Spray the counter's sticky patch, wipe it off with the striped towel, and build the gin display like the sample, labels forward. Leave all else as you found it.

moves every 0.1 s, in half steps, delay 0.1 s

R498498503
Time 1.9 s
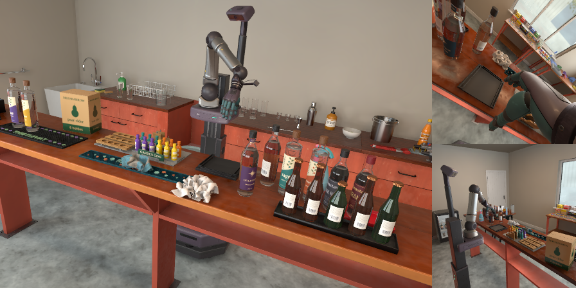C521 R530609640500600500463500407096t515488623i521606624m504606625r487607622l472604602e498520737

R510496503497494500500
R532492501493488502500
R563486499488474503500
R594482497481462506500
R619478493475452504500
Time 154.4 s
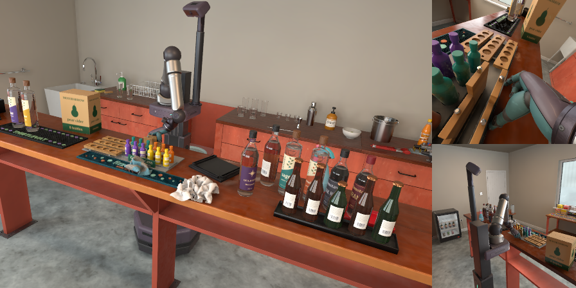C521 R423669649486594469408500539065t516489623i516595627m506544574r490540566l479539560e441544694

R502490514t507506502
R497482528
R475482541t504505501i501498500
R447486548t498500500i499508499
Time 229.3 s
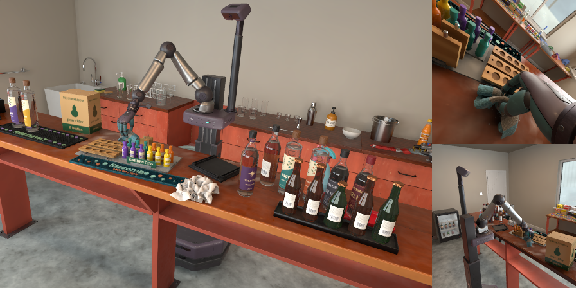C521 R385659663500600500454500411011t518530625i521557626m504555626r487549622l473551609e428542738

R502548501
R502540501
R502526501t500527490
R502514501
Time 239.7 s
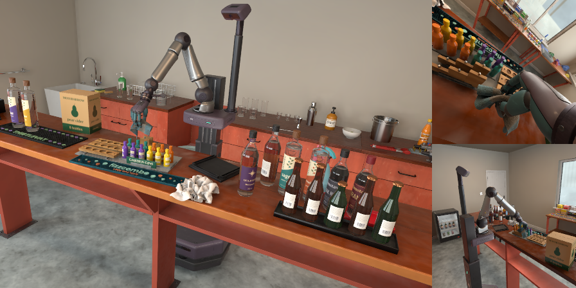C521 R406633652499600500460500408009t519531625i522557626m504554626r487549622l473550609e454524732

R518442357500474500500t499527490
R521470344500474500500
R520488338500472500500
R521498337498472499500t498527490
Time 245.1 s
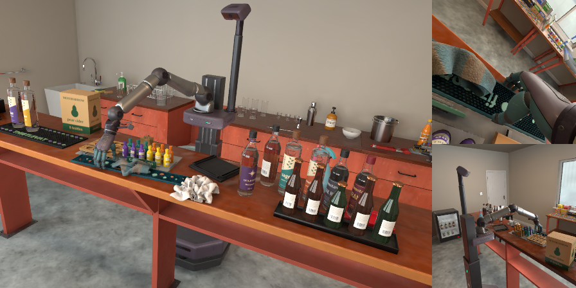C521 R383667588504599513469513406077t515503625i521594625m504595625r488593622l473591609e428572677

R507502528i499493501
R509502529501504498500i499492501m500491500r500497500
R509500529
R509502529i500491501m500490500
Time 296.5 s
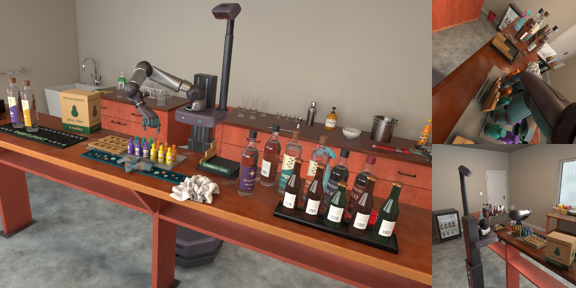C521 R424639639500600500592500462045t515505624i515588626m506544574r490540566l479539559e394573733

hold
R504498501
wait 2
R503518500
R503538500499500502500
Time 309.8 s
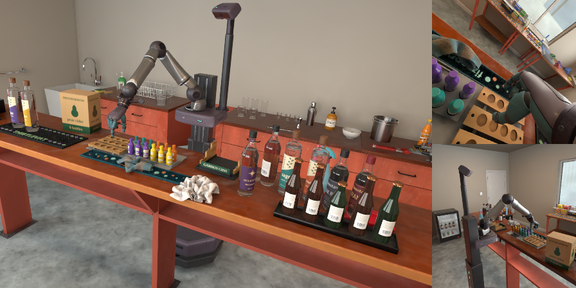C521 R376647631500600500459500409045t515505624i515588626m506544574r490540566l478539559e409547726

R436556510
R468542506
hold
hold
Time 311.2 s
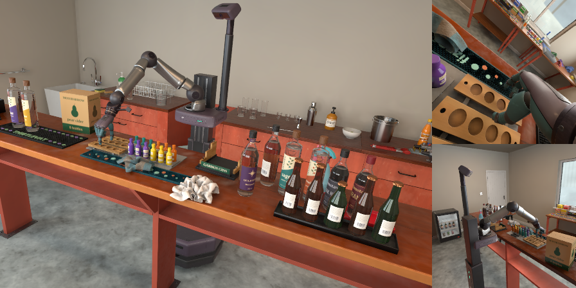C521 R365657632500600500460500409045t515505624i515588626m506544574r490540566l478539559e403556727

hold
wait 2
Rt500505500i500496500
hold
hold
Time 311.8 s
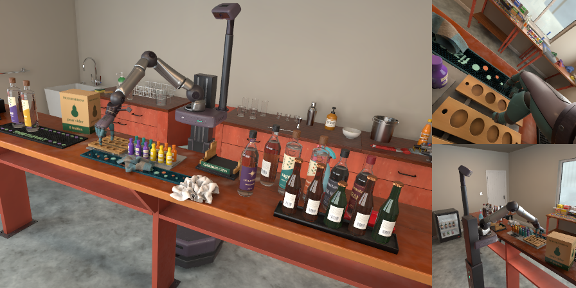C521 R365656632500600500460500409042t515507624i515586626m506544574r490540566l478539559e403556726

Rt500504500i500496500
Rt500504500i501495500
Rt500502500i500497500
Rt500508499i501492499m500500499r500500499l501500500
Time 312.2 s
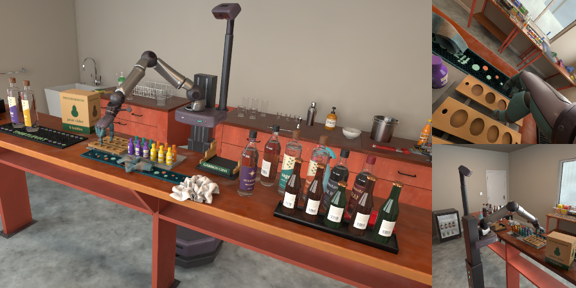C521 R365656632500600500460500409034t515513624i515581626m506544574r490540566l478539559e403556726

Rt500499500i500501500m500501500r499500500
R503508502t500499500m500500501
R501526506m500500501r500500501
R501542506
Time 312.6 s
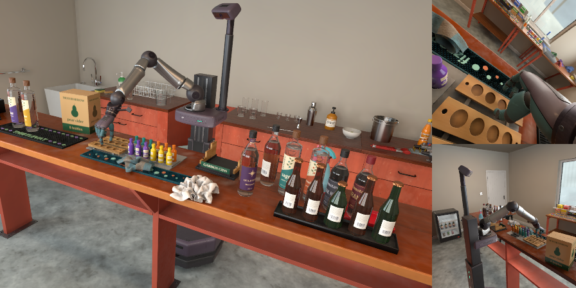C521 R365658632500600500460500409034t515513624i515581626m506544575r490540566l479539559e402556726

R499550504
R500542503
hold
hold
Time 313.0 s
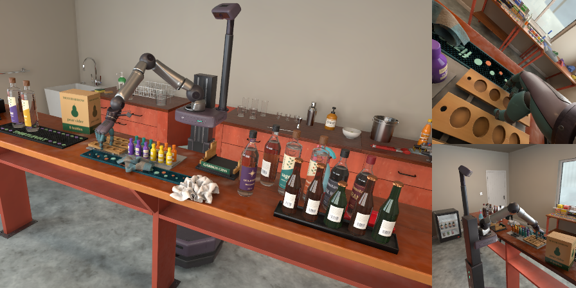C521 R365665632501600500460500409035t515513624i515581626m506544575r490540566l479539559e401560724

hold
hold
Rt500506500i500495500
hold
Ri500495500
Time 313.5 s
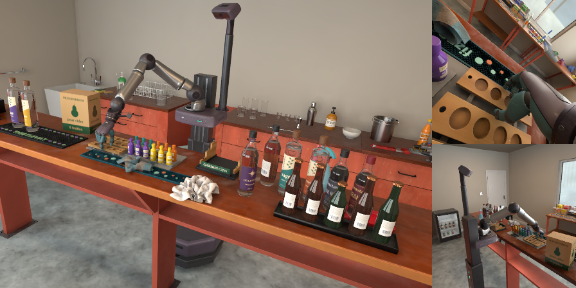C521 R365665632500600500460500409031t515515624i515579626m506544575r490540566l479539559e401560724

Rt500502500
Rt501510499i501489499m500500497r500500498l500500499
Rt501518497i502482497r500500497l500500497
R503486500t501521496i502480496m500500497l501500497
R506464499t501522495i502479495m500500497r500500497
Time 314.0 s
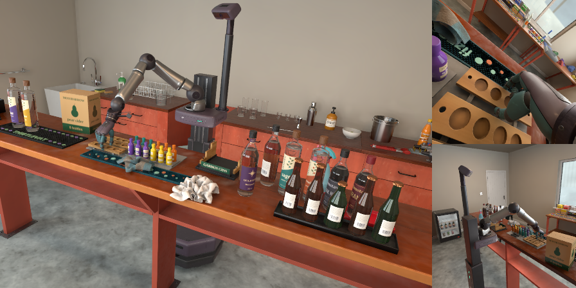C521 R365665632500600500460500409028t515517624i515577626m506544572r490540564l479539557e401560724

R511428498i502479495m500500497r500500497l501501498
R522390497m500500497l500500498
R536368494m500500497r500500497l500500498e546430529
R554360490t502521496m500500497r500500497l500500498e557424524
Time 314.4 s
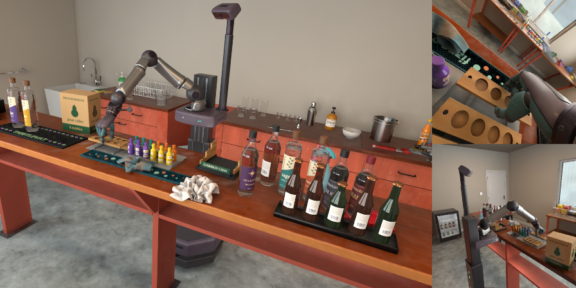C521 R367651632500600499460499409028t515518624i515577625m506544568r490540561l479539555e406552727

R581380485e566422509
R613412474m500500497r500501497l500501498e579420486
R641448467500502500500e592422463
R659474463e601428447
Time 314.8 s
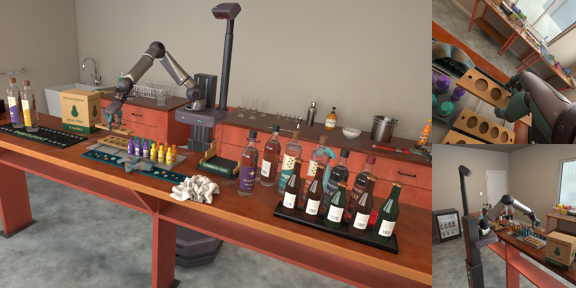C521 R383634628500600499459500409028t515517624i515576625m506544565r491541557l479540552e418538727

R664490462m500501498r499501499l500501499e608434438
R669496463500502500500e612444436
R669498463
R669498463501502498500r500502499l500501499
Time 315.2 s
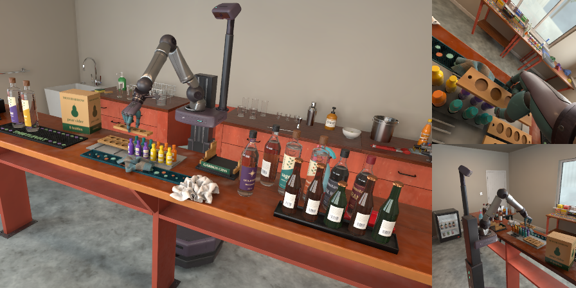C521 R410633621500600500458499409028t515517624i515576625m506545563r490542557l478541551e436528716

R666498463
R666498463501502498500
R666498463500502500500
R667498462e581494460
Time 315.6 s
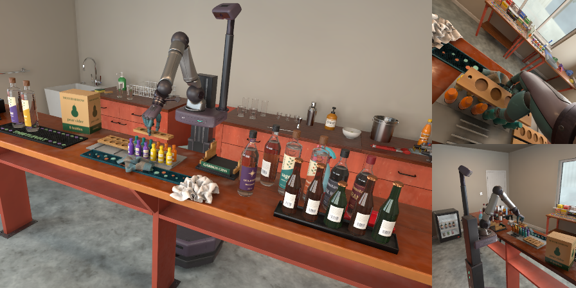C521 R437633615500600500457500410028t515517624i515576625m506545563r490543556l478542550e454524708

R667498462e567500460
R667498462498502499500e555506459
R666498463e552510454
R666498463e550516450
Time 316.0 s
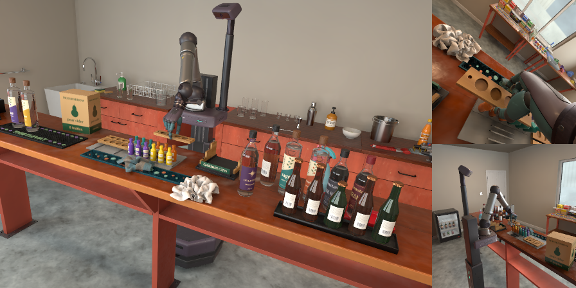C521 R465633608500600500456500410028t515517624i515576625m506545563r490543556l478542550e464524701

R665508465500502500500e551524441
R660524464e554534430
R656544466500502500500e561546421
R651558467498502499500e567554415
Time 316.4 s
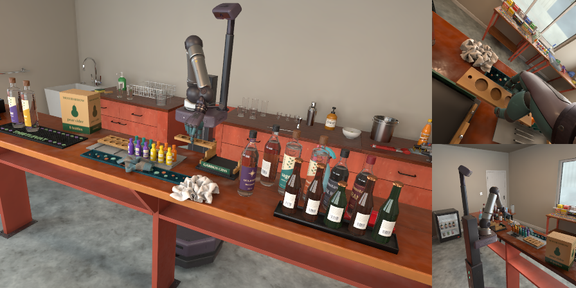C521 R491637601500600500456500410028t515517624i515576625m506545563r490543556l478542550e473529691

R640564469498502499500e570560418
R625562472e568560428
R596556481e557554443
R560552489e542544456
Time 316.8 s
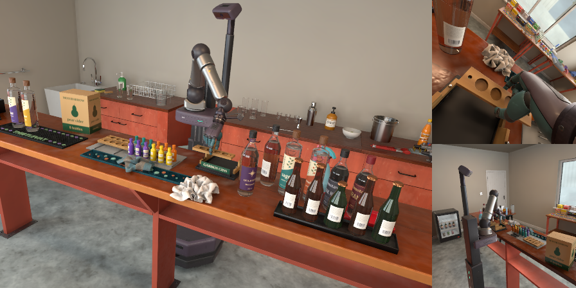C521 R513647596500600500455500411028t515517624i515576625m506545563r490543556l478542550e484539678

R530540497
R510524500
hold
hold
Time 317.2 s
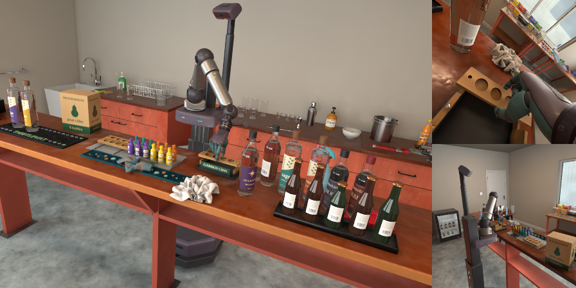C521 R517653595500600500455500411028t515517624i515576625m506545563r490543556l478542550e487542675

R498498503
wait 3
R496498505
R494498505
hold
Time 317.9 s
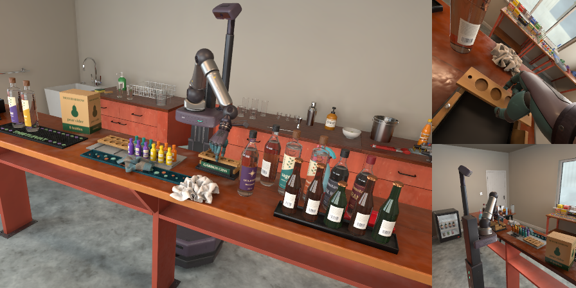C521 R517653596500600499455500411028t515517624i515576625m506545563r490543556l478542550e487542675

hold
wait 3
R500500507
R502502511
R504504515
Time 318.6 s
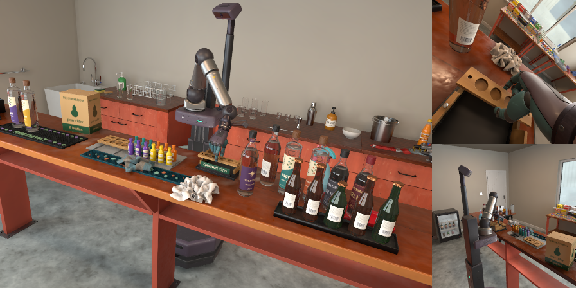C521 R516653596500600500455500411028t515517624i515576625m506545563r490543556l478542550e487542675

R504504515
R505504514
R503506510502500501500
R502510507
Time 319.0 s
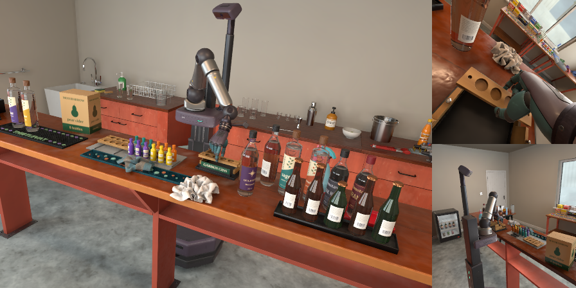C521 R517654598500600499455500411028t515517624i515576625m506545563r490543556l478542550e488542676

R499512504
R498512503
R498512503
R498512503
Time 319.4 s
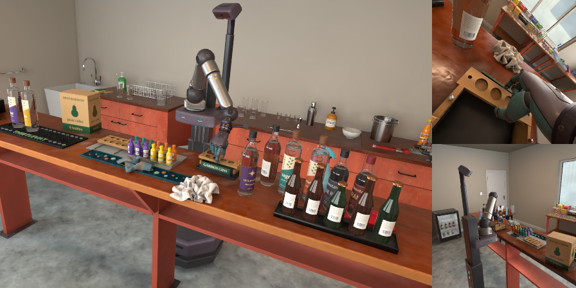C521 R517656598500600500455500411028t515517624i515576625m506545563r490543556l478542550e488543675

R499512504
R499510502
hold
R499502502
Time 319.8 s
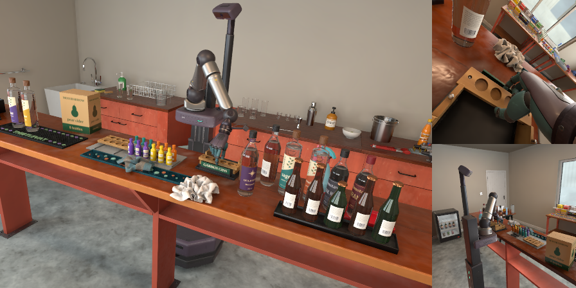C521 R517658598500600500455500411028t515517624i515576625m506545563r490543556l478542550e489544674

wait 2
Rt501513498i501488498
Rt500502500i500498500
R498498503t500498500i500502500
Rt500496500i500504500
Rt500496500i500504500
hold
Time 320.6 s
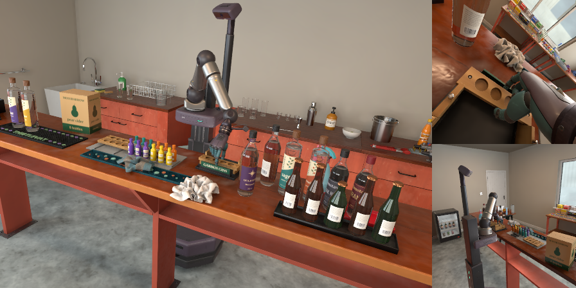C521 R517659598500600500455500411034t515513624i515580625m506545563r490543556l478542550e489544674

Ri500501500m500499503r500499502l500499501
Rl500499502
R498492503
R495476504r500500501
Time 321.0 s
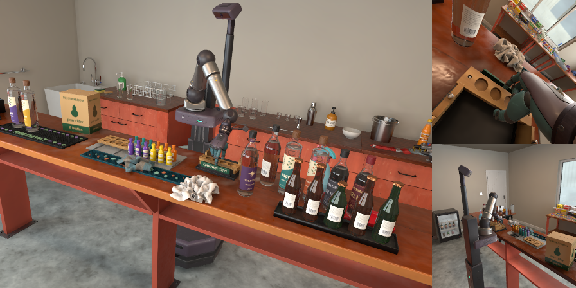C521 R517658598500600500455500411036t515512624i515581625m506544566r490542558l478541552e489544674

R483458510r500500501
R457442518m500500504r500499504l500500502
R424434529m500500506r500499505l501497503
R392428539m500500506r500500504l501498504
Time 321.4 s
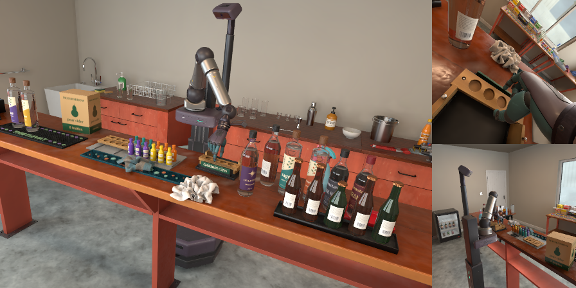C521 R512651600500600500455500411036t515512624i515581625m506544569r490541561l478540554e485538679

R368428547500498500500m500500504r500500503l501499503e430436582
R355436552m500500503e428440588
R348446555r500500502l500500502
R344456557500498500500r500500502
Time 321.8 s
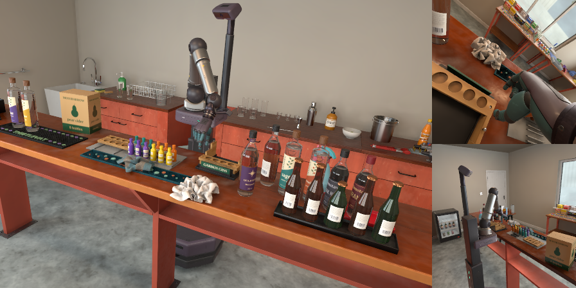C521 R489640608500600500456500410036t515512624i515581625m506544574r490541564l479539557e474528693

R341464557r500499501l500500502
R339472558500498500500r500499501
R337478559
R337484559500498500500
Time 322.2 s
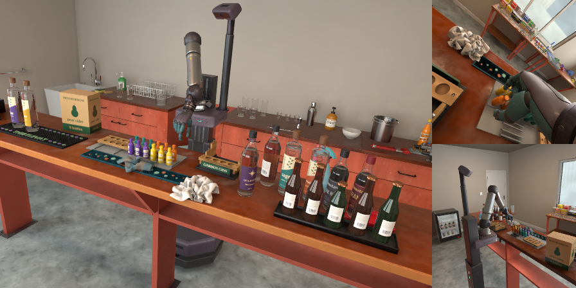C521 R463635616500600500456500410036t515512624i515581625m506544574r490541566l478539559e466522707

R339488558
R341492557500498500500
R343496556
R344500557499498502500e410510548
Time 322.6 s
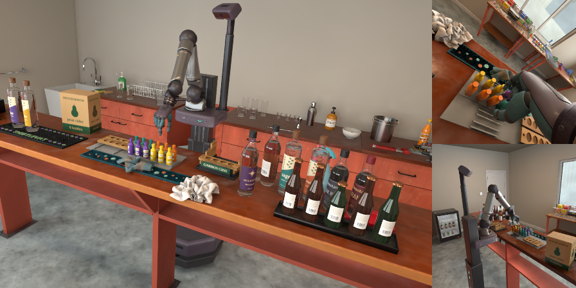C521 R437634625500600500457500410036t515512624i515581625m506544574r490540566l478539559e458521715

R341504557499498502500e395518552
R340512559
R337520559500498500500
R339530558
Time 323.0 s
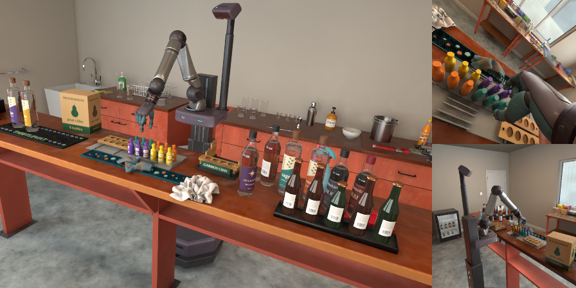C521 R412636634500600500458500409036t515512624i515581625m506544574r490540566l478539559e440525723

R341542557500498500500
R347558556
R357570553499498502500
R373572548
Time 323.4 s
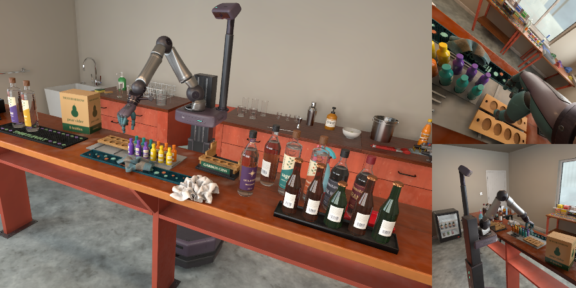C521 R386644643501600500459500409036t515512624i515581625m506544574r490540566l478539559e419537733

R396568540
R430558528
R460548518
R484530508
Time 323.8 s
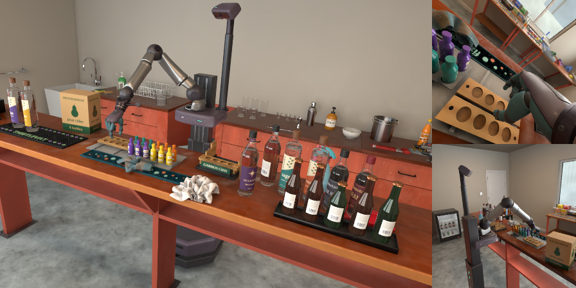C521 R372655648500600500460500408036t515512624i515581625m506544574r490540566l478539559e408548738

hold
hold
hold
hold
hold
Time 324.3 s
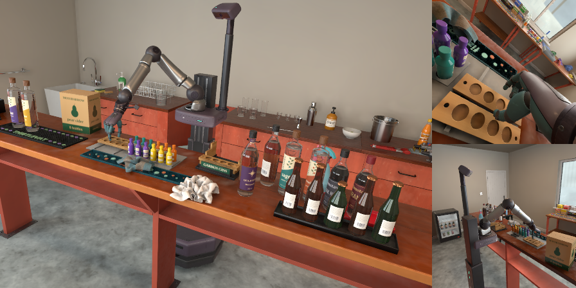C521 R371657648500600500460500408036t515512624i515581625m506544574r490540566l478539559e407549737

hold
R504498501
R506498499
hold
R504498501
hold
